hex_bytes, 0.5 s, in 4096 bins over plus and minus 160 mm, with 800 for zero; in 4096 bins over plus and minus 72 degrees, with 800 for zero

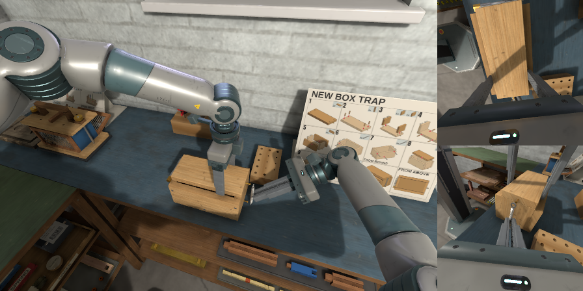R 94 584 366, -86 50 -5, -6 0 100, 6. L 0 523 394, 0 100 0, 32 0 95, 94. Base. Camera 636, -3 70 71, 100 4 0

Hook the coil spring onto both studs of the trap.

86A85488E7FC7F07FAFFF80080080080080080057A800800800
